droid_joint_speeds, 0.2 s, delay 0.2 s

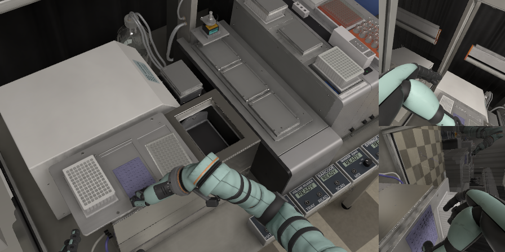R joints 56 20 -17 117 87 -116 -1, 495 -32 377, 61 -1 -79, 1 100 0, 41, tips 13 3 98, 13 76 98, 5 37 62. L joints 129 81 -39 129 -126 123 -71, 309 129 711, 56 -72 -42, -76 -65 10, 81, tips 13 10 103, 18 -89 104, 3 -89 105. Torso joints 253. Camera 105 158 1295, 44 -34 -83, -55 -83 5

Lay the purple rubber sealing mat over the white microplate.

[-0.02, -0.07, 0.02, -0.23, -0.16, 0.19, -0.30, 0.46, 0.000, 0.000, 0.000, 0.000, 0.000, 0.000, 0.000, 0.000, 0.000, 0.01, 0.00, 0.00, 0.00, 0.00, 0.00, 0.00, 0.00, 0.000, 0.000, 0.000, 0.000, 0.000, 0.000, 0.000, 0.000, 0.000, 0.000]
